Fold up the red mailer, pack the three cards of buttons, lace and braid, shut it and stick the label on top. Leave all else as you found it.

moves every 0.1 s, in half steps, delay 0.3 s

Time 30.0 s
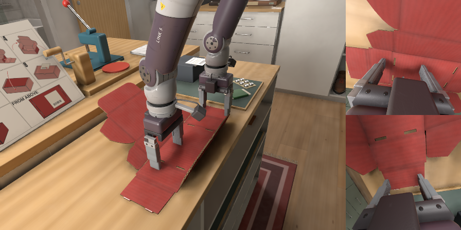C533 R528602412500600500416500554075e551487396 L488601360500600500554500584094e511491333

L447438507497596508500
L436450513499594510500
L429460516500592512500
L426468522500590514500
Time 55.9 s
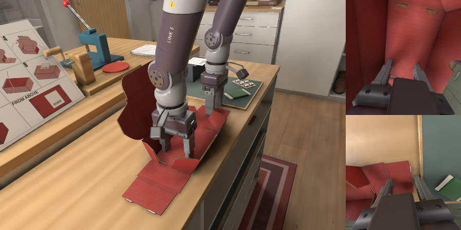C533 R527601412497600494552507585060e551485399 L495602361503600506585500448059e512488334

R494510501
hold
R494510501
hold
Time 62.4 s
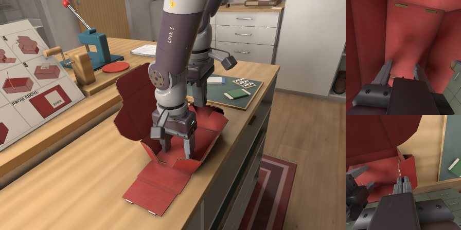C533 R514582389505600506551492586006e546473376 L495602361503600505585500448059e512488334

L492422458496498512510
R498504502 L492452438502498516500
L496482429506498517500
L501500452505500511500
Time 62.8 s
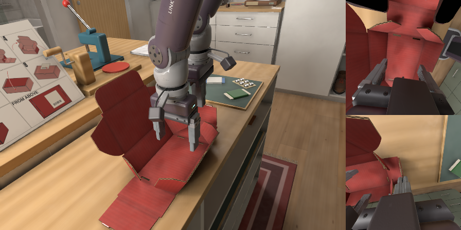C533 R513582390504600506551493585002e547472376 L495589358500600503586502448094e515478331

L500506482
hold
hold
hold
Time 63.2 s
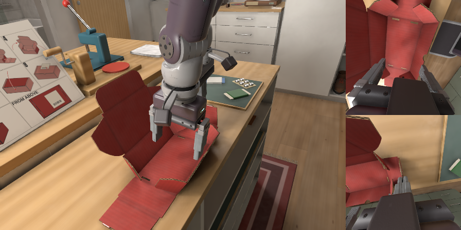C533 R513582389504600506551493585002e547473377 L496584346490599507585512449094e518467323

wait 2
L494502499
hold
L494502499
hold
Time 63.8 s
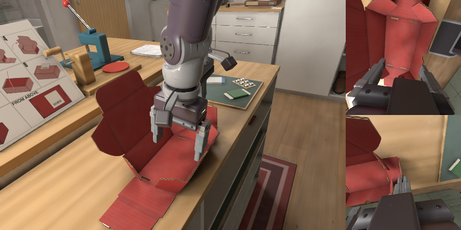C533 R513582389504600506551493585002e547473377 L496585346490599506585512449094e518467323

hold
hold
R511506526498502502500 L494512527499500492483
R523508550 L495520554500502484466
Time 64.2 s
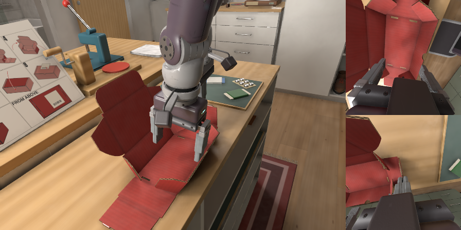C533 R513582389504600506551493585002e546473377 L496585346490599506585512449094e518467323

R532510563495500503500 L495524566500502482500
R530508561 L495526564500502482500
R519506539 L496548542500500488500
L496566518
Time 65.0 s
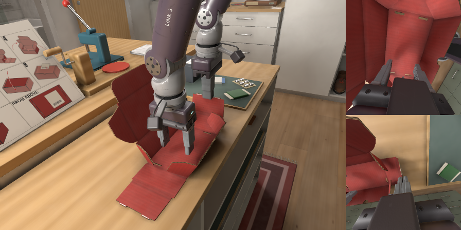C533 R521583402502600503552496585002e551472386 L495598359504600506586499448060e512483332

hold
hold
hold
hold
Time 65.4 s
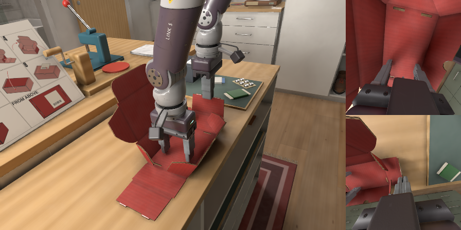C533 R521583402502600503552496585002e551472386 L495601359504600506586500448060e511485332

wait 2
L497504506
hold
L497504504
hold
R496504501500502500500 L496504501
R498506502498502502500 L492512497500502500500
R498510502496502501500 L491520491500504500500
R496516499496502501500 L493524493
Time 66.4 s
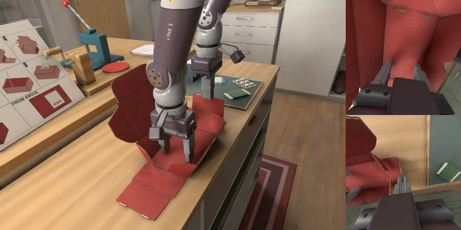C533 R521583402502600503552496585002e551472386 L495601359504600506586500449060e511485332

R494520499496502501500 L494522499
R494522499 L496524499
R494522499
R492522499
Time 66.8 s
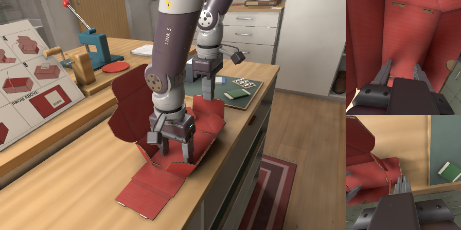C533 R521585402501600501553499585002e551473386 L494602358504600506585500447060e510487332

R492520499
hold
hold
hold
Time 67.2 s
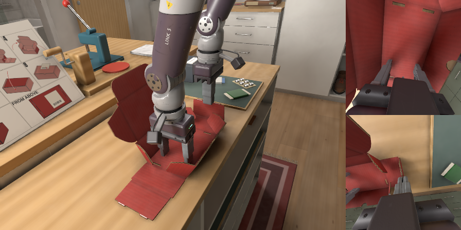C533 R521588401500600500554500584002e549475387 L494602358504600506585500447060e510487332

R494512499500500500500
R492516499500500500512
R490520497
R491524495
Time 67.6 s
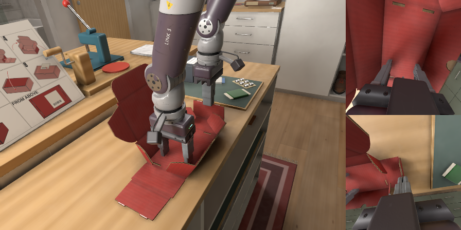C533 R521589401500600500553500584002e549476388 L494602358504600506585500447060e510487332

R490516499498500502500
R492510501497500504486
R495508505496500501500
R499504508496500501500
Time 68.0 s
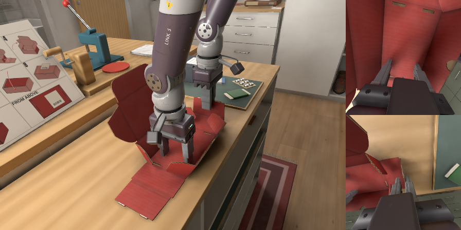C533 R521592401500600500553500585014e548478387 L494602358504600506585500447060e510487332

R497502506
hold
hold
hold
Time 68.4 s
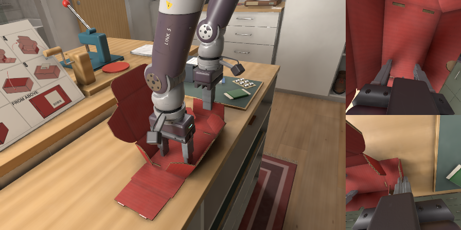C533 R521592401498600497553504585002e549478389 L494602358504600506585500447060e510487332

hold
hold
R494492503
R492478499
R489466492505500497500
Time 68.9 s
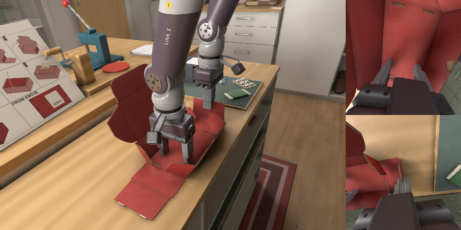C533 R521592401498600496553504584002e549478389 L494602358504600506585500447060e510487332

R484460486509500495500
R479458477509500493500
R474460472509500493500
R470466466509500493500
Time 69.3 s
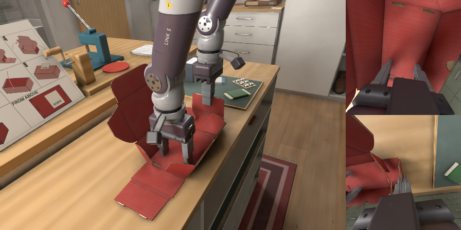C533 R520587400499600498553502584002e550475388 L494602358504600506585500447060e510487332

R467474461509500495500
R469480463507500495500 L496524501
R472488468
R479500479
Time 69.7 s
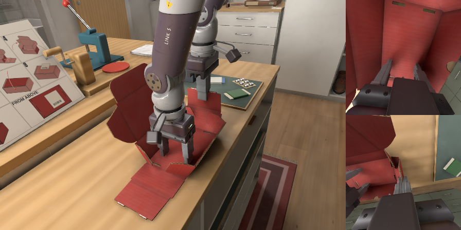C533 R516579393503600505554495584002e549470380 L494602358504600506585500447060e510487332

R484508488496500501500
R488508496
R492508499
hold
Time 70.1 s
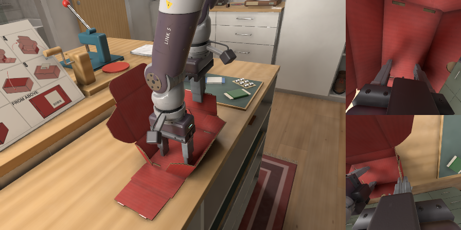C533 R512577387504600507553492584002e547470374 L494602358504600506585500447060e510487332

hold
R494510501
R494514501
R494516501
hold
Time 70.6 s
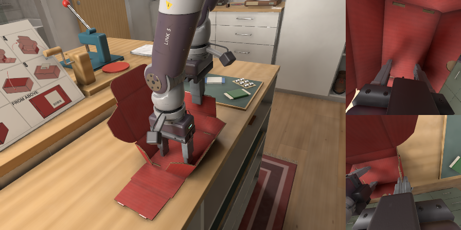C533 R512578387504600506553493584002e547471374 L494602358504600506585500447060e510487332

hold
L494478499498500502504
L493436493497500504524
R494516501 L488414482497500508500
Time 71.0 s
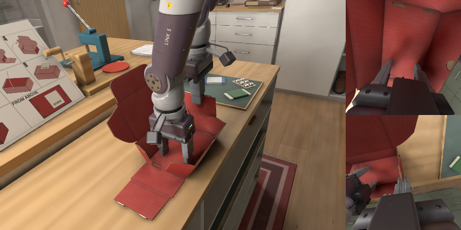C533 R512578387504600506553493584002e547471375 L494602358504600506585500447060e510487332

L487424464494500511510
L486452444500500516500
L487480434506500517500
L492498454505500511500
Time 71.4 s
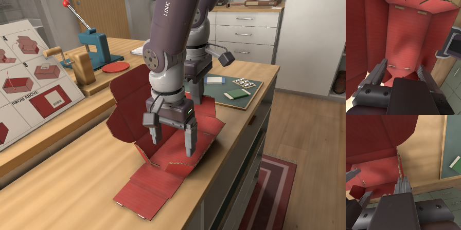C533 R511578387504600506554493584002e547471374 L493589354500600504585502447094e513477329

L498506484501500504500
hold
hold
L494504501
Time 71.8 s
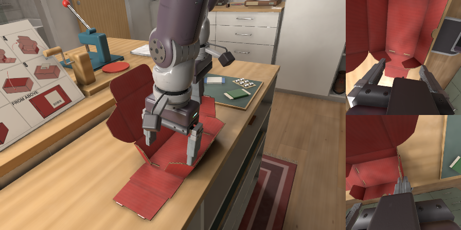C533 R511578386504600506554493584002e547471374 L492585343490599507584512448094e515468321

hold
hold
hold
L486510498500502500500
L481518493500504500500
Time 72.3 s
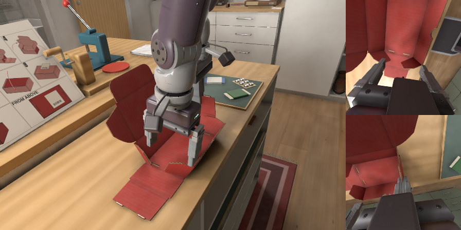C533 R511578387504600506554493584002e547471374 L492585343490599507584512447094e515468321

L482520498
L483518504
L478512511
L469510518
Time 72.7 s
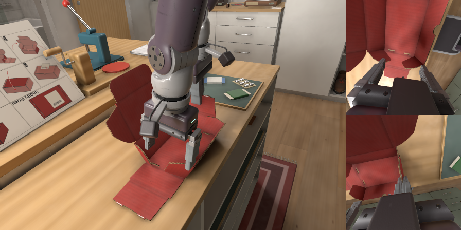C533 R511578387504600506554493584002e547471374 L491587342490599507583512446094e514469321

L463512521500500502500
L463514521
L467518518500500502500
L476518513498500500500
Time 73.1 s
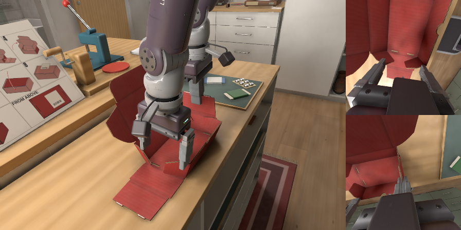C533 R511578387504600506554493584002e547471375 L487587344491599506583511446094e512471321

L483522508495500495500
L485524506495498495500
L490522503498498500500
L498524500500500502490
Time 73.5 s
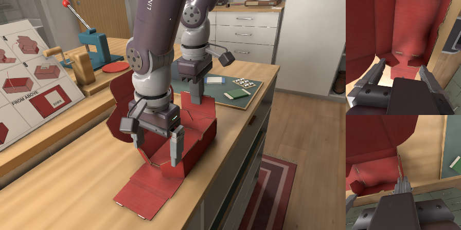C533 R511578387504600506554493584002e547471374 L484588347495600504583506445094e509474323

L503524496
L505524497500500502485
L507522495498500500500
L502522498498500500488
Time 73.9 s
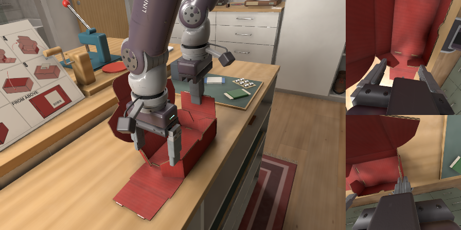C533 R511578387503600506554493584002e547471375 L484589346498600502584503445085e508476323

L502522498
L494522501498500500500
hold
hold
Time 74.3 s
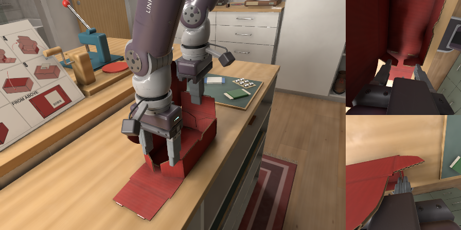C533 R511578387503600506554493584002e547471375 L486589345500600501584501445063e509475323

hold
R496512501
R496512501498500500520 L494520503
R497506504494500503500
R500500512487502508500
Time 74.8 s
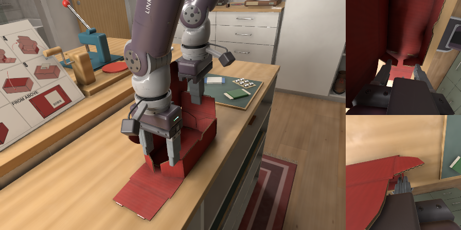C533 R511578387503600506554493584002e547471375 L486589345500600501584500445062e509476323

R515492536482502512500
R530492559480502511500
R541498572480500511500
R544508577480500511478
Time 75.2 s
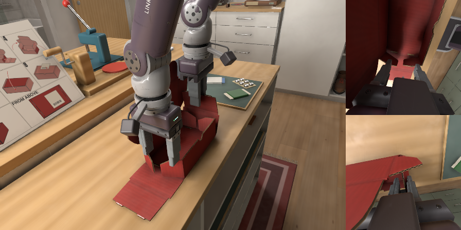C533 R512578387500600502554498584022e548470377 L486589345500600500584500445062e509476323

R544534575478500513500
R539560566476500515500
R520580529475500517500
R495584489475500517500
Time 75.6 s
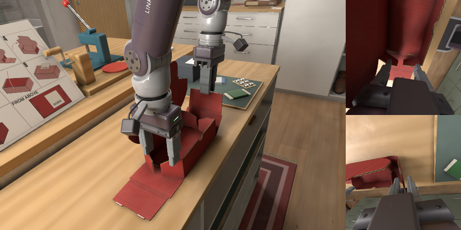C533 R521577401491599487554516583008e556468390 L486589345500600500584500445062e509476323

R479574465478500515500
R475556464482500514500
R481534477489500509500
R487514492
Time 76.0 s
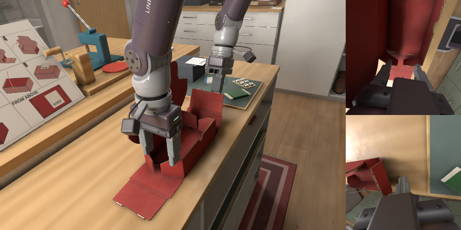C533 R526591406480593469551537578000e559481404 L486589345500600500584500445062e509476323

hold
hold
R482502485495500503500
R472500468491498505500
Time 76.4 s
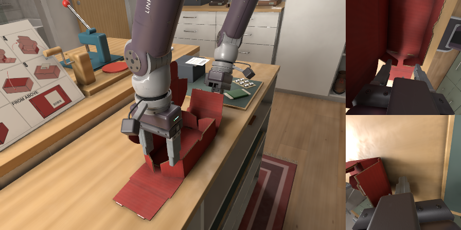C533 R524599401474588461549547574000e557489406 L486589345500600500584500445062e509476323

R470490468489498507500e500466486 Le515482492
R475480474489500507500
R480474483489500507500
R482474485491500507500
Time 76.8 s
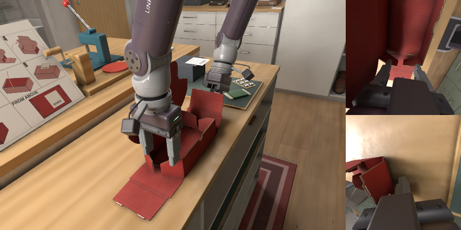C533 R521598397473587458547550573000e556489404 L486589345500600500584500445062e509476323

R484474488493500505500
R487472492494500503500
R487472494
R485476492
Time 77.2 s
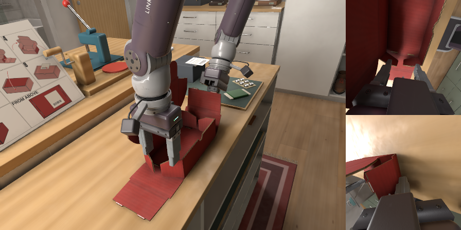C533 R518593392469582453545557569000e555486403 L486589345500600500584500445062e509476323

R484482486
R482486483
R480496483500498498500
R480504483503498496500
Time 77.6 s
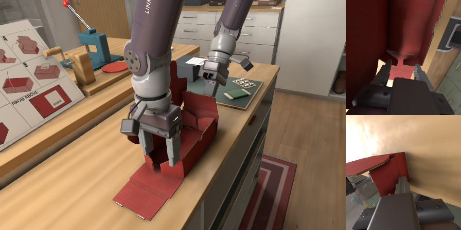C533 R516586390467581451544559568000e556482401 L486589345500600500583500445062e509476323

R483510490509500493500
R485514494518500488500
R488516496525500483500
R488514498529500480500
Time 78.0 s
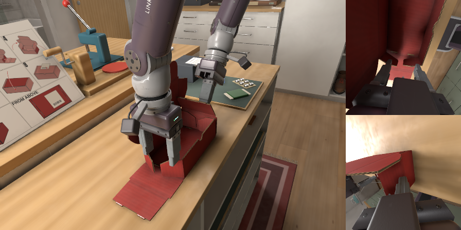C533 R514585385469582451544558569000e554480398 L486589345500600500583500445062e509476323

R490514499520500487500
hold
R490514501
hold
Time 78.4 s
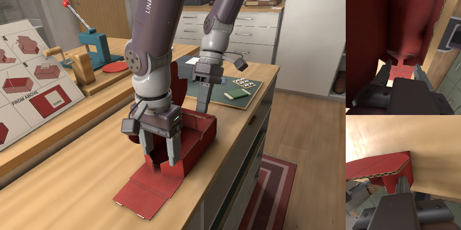C533 R513586385478592466550540577000e551476390 L486589345500600500584500445062e509476323

R490514501502500498500
R490518499520500487500
R492520497536500475500
R491524495542500472500
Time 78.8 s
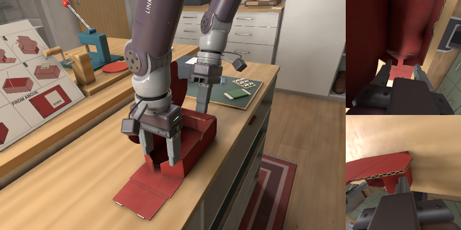C533 R513586384480593469550536578000e550475389 L486589345500600500584500445062e509476323

R491526493540500473500
R491528495531500480500
R492526497520500487500
R494522499509500493500
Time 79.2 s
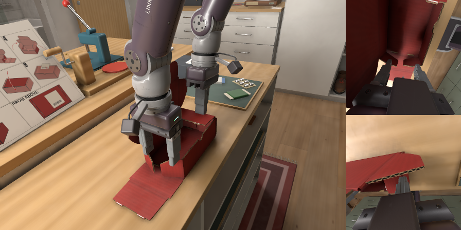C533 R513586384496600494554507584000e544474378 L486589345500600501584500445062e509476323

hold
hold
R495506503491500507500
R499494508480500511534
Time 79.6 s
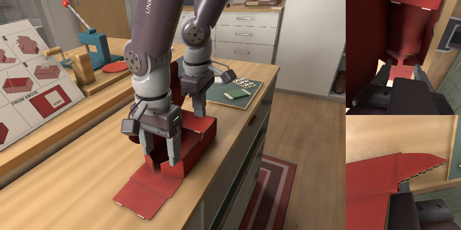C533 R512587384505600508554491584000e542476373 L486589345500600500584500445062e509476323

R513492526469500518500
R524498546460500525540
R527510554453500530524
R521520549451500532500
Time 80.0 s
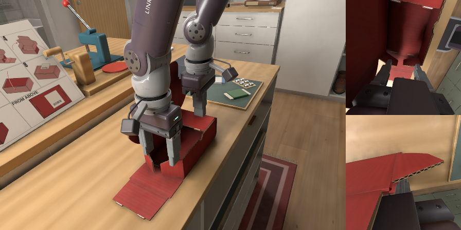C533 R513586384501600501554499584012e544474376 L486589345500600500584500445062e509476323

R508526531451502534500
R496526512453502532496
R488522498462500527500
R483516492475500519494
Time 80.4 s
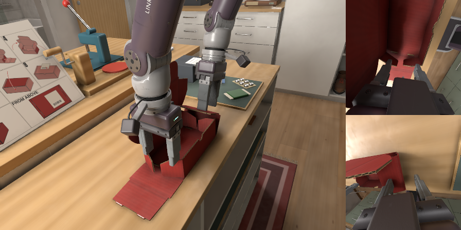C533 R519587393482593469550536579058e553476395 L486589345500600500584500445062e509476323

R478510483
R475502474500500500492
R474496470511500491500
R474492472523500483492
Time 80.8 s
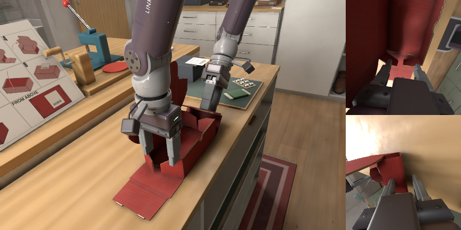C533 R518590393465577446541564565048e556487406 L486589345500600500584500445062e509476323

R475496474529500480500
R475502476531500478506
R478508483534500476500
R482514487536500475500
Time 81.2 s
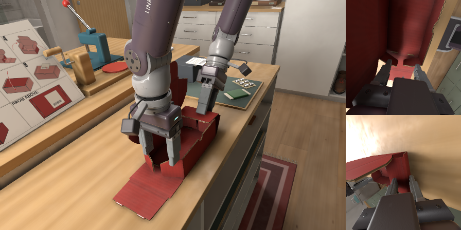C533 R515589387469582452544557569033e553483399 L486589345500600500584500445062e509476323

R489518492540500473500
R492522497542500472495
R494524501542500472500
R494524503540500475490
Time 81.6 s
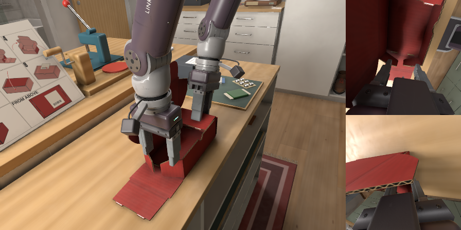C533 R512590382484595474552530580039e547477386 L486589345500600500584500445062e509476323

R497518510533500478500
R498514512527500483490
R498512512516500490490
R497510510506500497492
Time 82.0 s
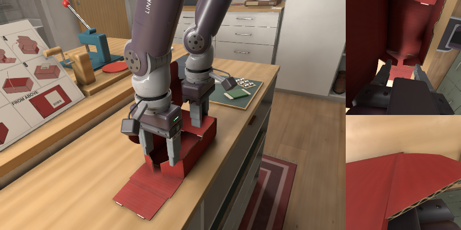C533 R512593383505600508554491584028e539480373 L486589345500600500583500445062e509476323

hold
hold
hold
R494506503489500505492
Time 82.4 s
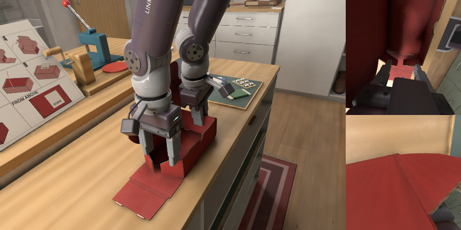C533 R514593385511598518553479582016e538481371 L486589345500600500583500445062e509476323

R494502501478500511492
R492502501476500515494
R492500501480500513495
R494500503489500507495
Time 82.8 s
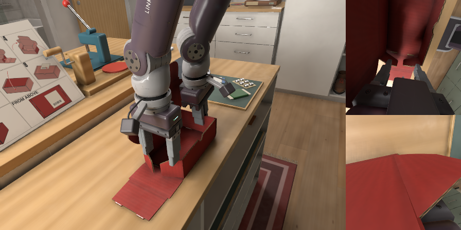C533 R514593385509598515553483583012e539480372 L486589345500600500583500445062e509476323

R494504503
R494508503500500500500
R494512503
R494516503
